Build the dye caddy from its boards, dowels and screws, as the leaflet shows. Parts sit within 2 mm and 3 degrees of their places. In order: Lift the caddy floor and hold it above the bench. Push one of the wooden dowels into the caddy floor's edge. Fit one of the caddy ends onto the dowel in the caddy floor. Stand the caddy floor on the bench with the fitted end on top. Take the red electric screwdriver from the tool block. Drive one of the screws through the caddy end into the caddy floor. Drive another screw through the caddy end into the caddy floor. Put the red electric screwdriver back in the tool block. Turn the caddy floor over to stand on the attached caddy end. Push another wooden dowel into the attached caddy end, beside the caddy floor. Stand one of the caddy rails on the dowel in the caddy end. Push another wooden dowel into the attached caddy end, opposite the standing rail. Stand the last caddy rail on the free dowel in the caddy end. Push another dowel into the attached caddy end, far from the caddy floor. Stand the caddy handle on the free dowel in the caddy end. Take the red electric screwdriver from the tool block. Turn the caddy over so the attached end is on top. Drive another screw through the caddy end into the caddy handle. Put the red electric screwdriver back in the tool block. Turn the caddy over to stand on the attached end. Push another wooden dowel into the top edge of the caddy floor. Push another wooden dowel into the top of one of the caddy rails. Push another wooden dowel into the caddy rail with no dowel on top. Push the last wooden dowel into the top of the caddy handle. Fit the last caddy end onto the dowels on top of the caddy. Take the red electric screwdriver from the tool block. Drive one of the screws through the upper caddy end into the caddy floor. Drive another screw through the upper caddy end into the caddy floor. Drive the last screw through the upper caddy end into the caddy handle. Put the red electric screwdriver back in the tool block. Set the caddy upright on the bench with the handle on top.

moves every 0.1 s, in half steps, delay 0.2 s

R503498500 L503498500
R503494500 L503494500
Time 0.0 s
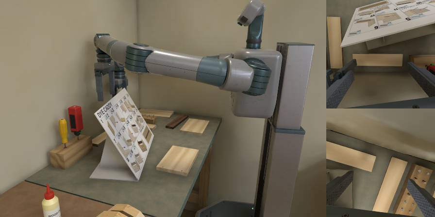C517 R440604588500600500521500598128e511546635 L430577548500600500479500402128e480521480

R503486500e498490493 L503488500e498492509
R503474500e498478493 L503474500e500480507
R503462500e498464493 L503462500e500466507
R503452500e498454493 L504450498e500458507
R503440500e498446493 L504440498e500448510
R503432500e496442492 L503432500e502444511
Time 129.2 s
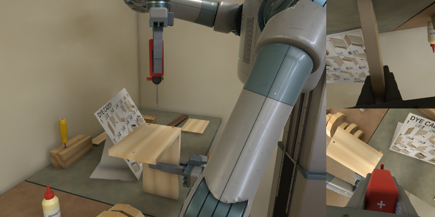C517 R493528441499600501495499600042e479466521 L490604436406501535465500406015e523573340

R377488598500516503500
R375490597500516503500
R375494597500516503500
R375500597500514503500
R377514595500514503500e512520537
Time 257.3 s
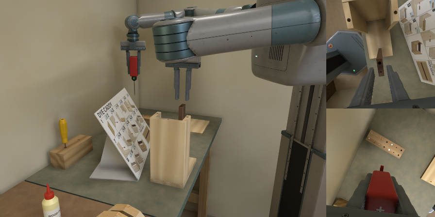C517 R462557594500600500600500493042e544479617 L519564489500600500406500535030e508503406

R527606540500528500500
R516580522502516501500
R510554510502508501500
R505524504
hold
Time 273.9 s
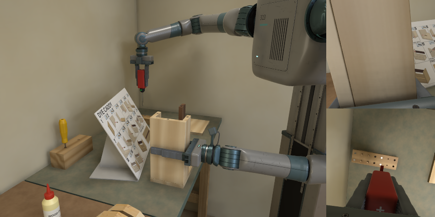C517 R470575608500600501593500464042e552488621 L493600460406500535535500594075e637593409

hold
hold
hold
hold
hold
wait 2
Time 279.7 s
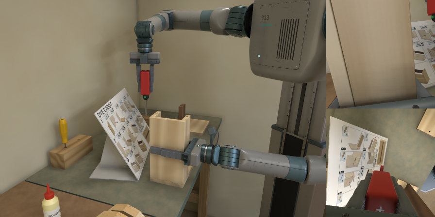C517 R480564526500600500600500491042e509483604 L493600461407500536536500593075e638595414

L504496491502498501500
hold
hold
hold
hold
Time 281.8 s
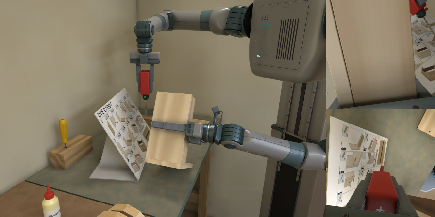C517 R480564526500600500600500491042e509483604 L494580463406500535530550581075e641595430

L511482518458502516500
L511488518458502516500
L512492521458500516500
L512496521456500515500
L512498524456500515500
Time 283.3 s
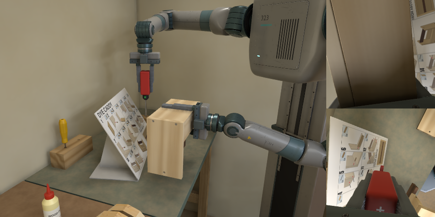C517 R480564526500600500600500491042e509483604 L500577478406499535499600498075e642595429

L513498522455500514500e494500501
L513498522456500515500e494500501
L512498521455502516500e494500501
L512498521455502516500e493500500
L510500520454500515500e493500500
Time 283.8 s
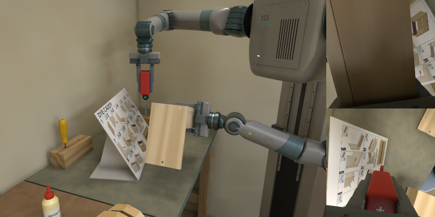C517 R480564526500600500600500491042e509483604 L502578483406500535487593465075e643595429

L510502517454500515500e494500498
L510504517455500516500e492502497
L511508516455500516500
L509514514455500516500
L509522512454500515500
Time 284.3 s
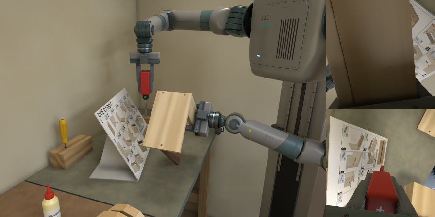C517 R480564526500600500600500491042e509483604 L503579488406500535476573437075e643595429

L507528510455500514500
L507532510455500514500
L507538508456500515500
L505542506455500516500
L505544504455500516500
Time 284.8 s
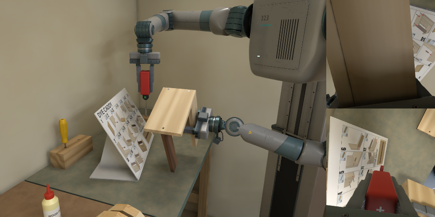C517 R480564526500600500600500491042e509483604 L504585491406500535469545416075e644595430

L505544504455500514500
L504544501459500512500
L504538498468500509500
L504532498477500508500
L503528500
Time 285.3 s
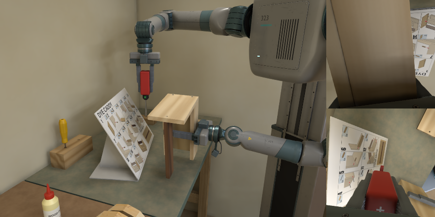C517 R480564526500600500600500491042e509483604 L505595492406500535465511407075e646594433

L503524500
L503516500
hold
hold
hold
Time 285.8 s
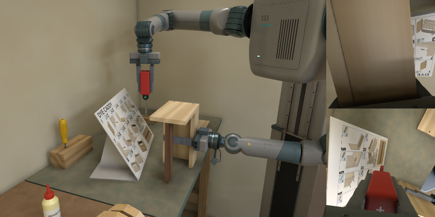C517 R480564526500600500600500491042e509483604 L505602492406499535465501406075e647593438

hold
hold
L503498500
L503500500
L503502500
L503500500
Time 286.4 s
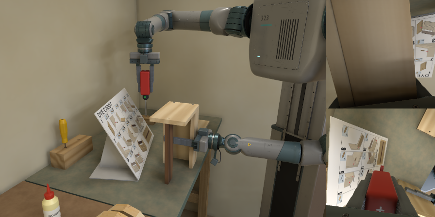C517 R480564526500600500600500491042e509483604 L505602492406500535465501406075e647593438

L503502500
L503502500498500499500
L504502498
L504504498
hold
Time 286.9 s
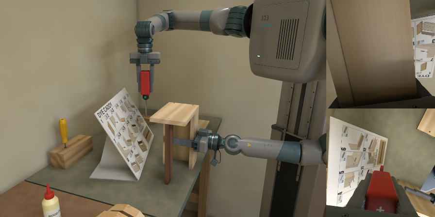C517 R480564526500600500600500491042e509483604 L505603492406500535465500406075e647593439

L504506498
L503508500
L503498500500500500500
hold
hold
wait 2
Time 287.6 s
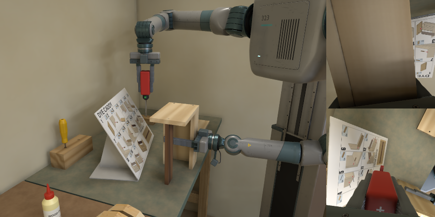C517 R480564526500600500600500491042e509483604 L505603492406500535465500406075e647593438

hold
hold
L503498500500500500529
hold
hold
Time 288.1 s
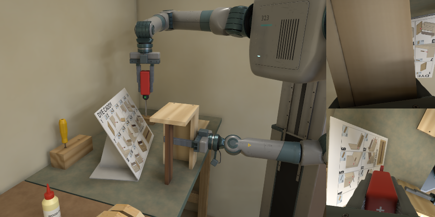C517 R480564526500600500600500491042e509483604 L505603492406500535465500406077e647593438

hold
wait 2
L509498494
L522498491
L541498486
L558498479
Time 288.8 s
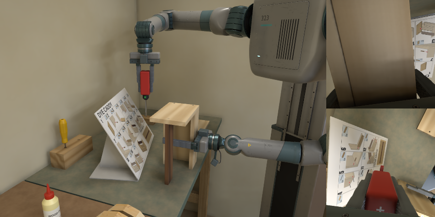C517 R480564526500600500600500491042e509483604 L505603492406500535465500406104e647593438

L576498472
L591498465
L604498461
L615498456
L614498458
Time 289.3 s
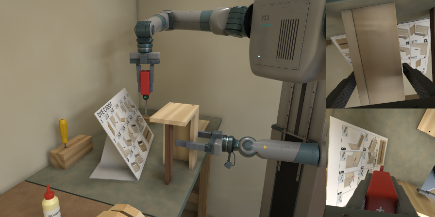C517 R481564526500600500600500491042e509483604 L520603486406500535465500406104e660592434

L600498463
L576498469
L543498472
L513498462
L487498440
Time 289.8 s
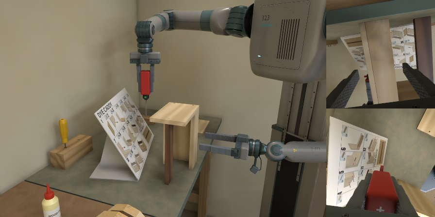C517 R481564526500600500600500491042e509483604 L541603478406501535465500406104e682585430

L470498410500500500472
L459498382
L454498371
L457498378
L466498402
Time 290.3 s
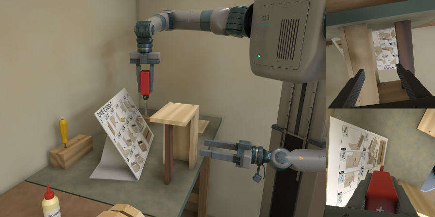C517 R480564526500600500600500491042e508483604 L536603461406501535465500406076e680586416

L476498432
L487498460
hold
hold
hold
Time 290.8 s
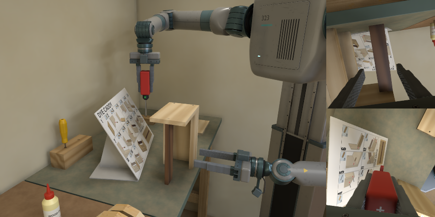C517 R480564526500600500600500491042e509483604 L530603444407500536464500407076e673587398

hold
L489498504
L473498510
L446498519
L424500528
L409498535
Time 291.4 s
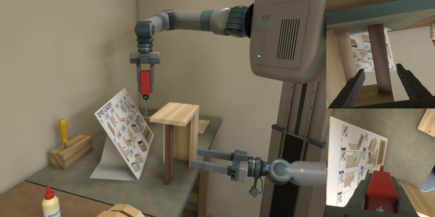C517 R481564526500600500600500491042e509483604 L527603444406500535465500406076e671587398

L409498535
L423498530
L439498524
L454498518
L465498514
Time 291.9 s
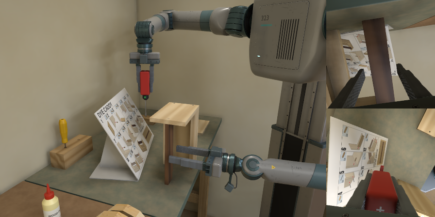C517 R480564526500600500600500491042e509483604 L508603451406500535465500406076e653593401

L472498511
L477498508
L486498505
hold
hold
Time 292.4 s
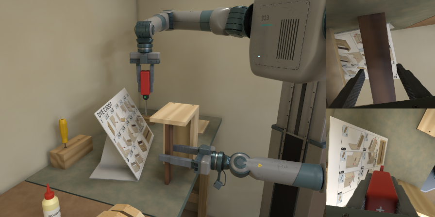C517 R480564526500600500600500491042e509483604 L500603454406500535465500406076e643594403

hold
L503498500500500500460
L501498498500500500460
L501498498500500500460
L503498500502500501460
L503498500502500501490
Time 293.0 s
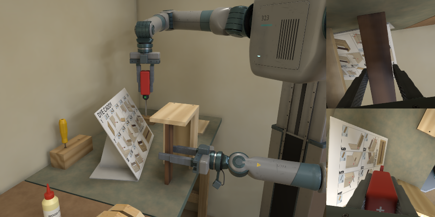C517 R480564526500600500600500491042e509483604 L499603455406501535465500406049e642594403

L503498500500500500490
L503498500500500500490
hold
hold
hold
hold
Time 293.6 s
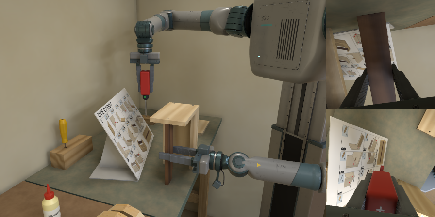C517 R480564526500600500600500491042e509483604 L499603455406501535465500406050e642594403

hold
R504480498
R506460492500498500500
R512426474500490500500
R519400452500480500500
R527386420500470500500
R533386395500466500500e438430419
R541394376500464500500e429420397
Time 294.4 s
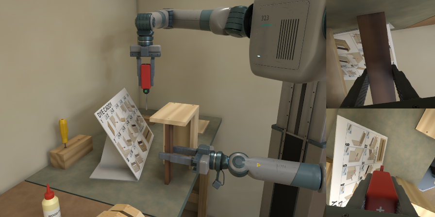C517 R482554522500600500600500496042e507480603 L499603455406501535465500406050e642594403

R544400368500466500500e432416384
R547406363500466500500e437416373
R549412362500466500500
R549418357500466500500
R549430354498464499500
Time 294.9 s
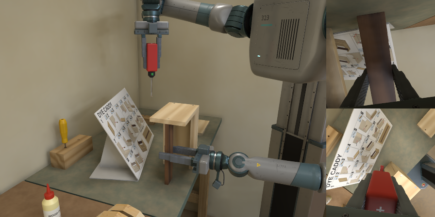C517 R489532497500600501598500522042e493463581 L499603455406500535465500406050e642594403

R549456352498462499500
R549484354497462500500e472468347
R545508374499462502500e479484362
R537518398499466502500e484498391
R523522432497474500500e490510427
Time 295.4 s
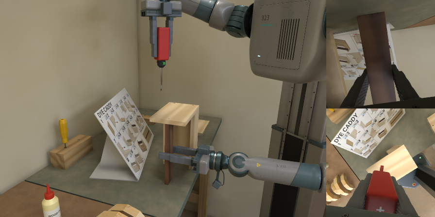C517 R499519465500600501588500548042e484450547 L499603455406500535465500406050e642594403

R513522462498484499500
R506514485
hold
hold
hold
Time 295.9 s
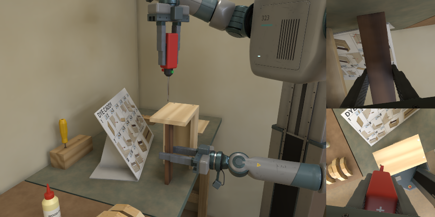C517 R504524450500600500578500563042e482450531 L499603455406501535465500406050e642594403

hold
hold
R503498502
hold
R503498502
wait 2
L503498502
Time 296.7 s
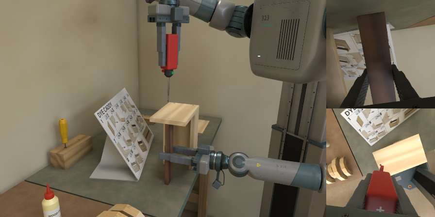C517 R504525450500600500578500563042e481451531 L499603455406501535465500406050e642594403

L505498506 B502502500
L506498512 B504504500
L508498519 B507506501
L510498523 B508507501
L512498527 B510509501
L513498530 B510510501
L513498532 B511510501
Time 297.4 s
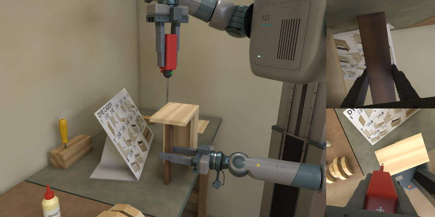C517 R503525447500600500578500563042e480451528 L499603454406501535465500406050e642594402

L513498532 B511510501
L513498532 B511510501
L513498530 B510509502
L511498526 B509508501
L509498522 B507506501
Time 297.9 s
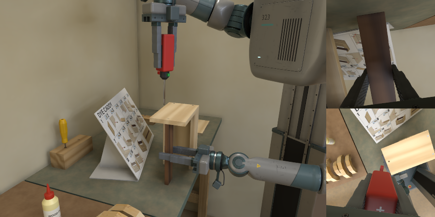C517 R500525439500600500577500563042e477451520 L499603454406501535465500406050e642595402

L508498516 B505505500
B503503501
L504498505
hold
L502498501502502501500
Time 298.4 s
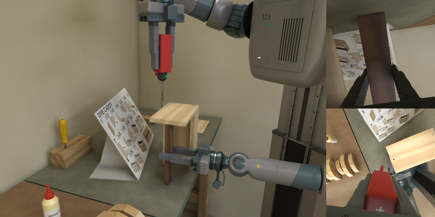C517 R499525434500600500577500564042e476451515 L499603454406501535465500406050e642595402

hold
R503498500 L503498500
hold
hold
hold
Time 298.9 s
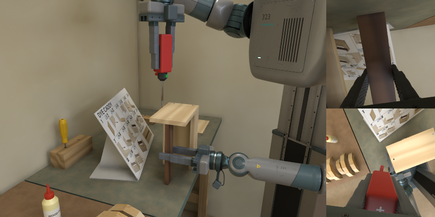C517 R499525434500600500577500564042e476451515 L499603454406501535465500406050e642595401

R500488513500502500500 L503498502
R498480529500504500500
R492482564500508500500
R487494600500512500500 L502498504
R482514631500514500500
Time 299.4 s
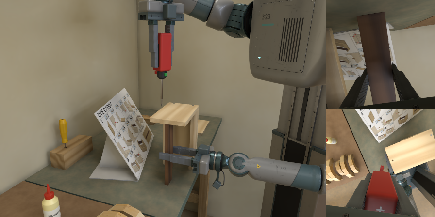C517 R498523437500600500578500563042e476451518 L499603454406500535465500406050e642595401

R477530650500516500500
R477542658500516500500
R477548658502514501500e548558666 L503498502
R477548658503512500500
R477546655503512500500
